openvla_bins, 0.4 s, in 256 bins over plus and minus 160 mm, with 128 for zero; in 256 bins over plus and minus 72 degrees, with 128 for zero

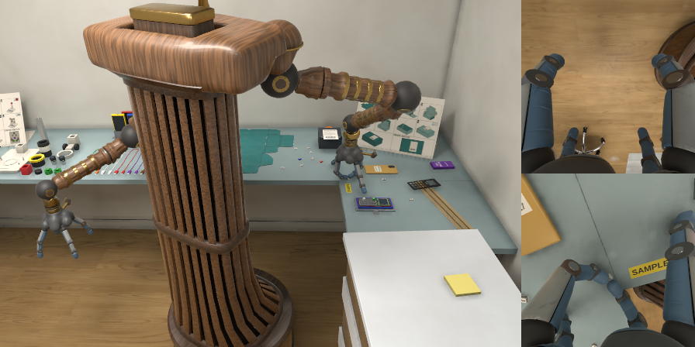R 412 22 2014, 4 85 52, -93 22 -29, 2, tips 0 -11 163, 138 0 164, 0 11 163, -140 0 163. L -859 306 1883, 4 85 52, 75 -37 55, 195, tips 0 110 179, 110 0 179, 0 -110 179, -110 0 179. Base. Camera 1866, -4 -85 -52

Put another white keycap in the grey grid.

128 127 127 128 128 128 0 128 128 128 127 128 129 128 128 128 129 128 128 128 128 128 128 128 128 255 128 128 128 128 128 128 128 128 128 128 128 128 128 128 128
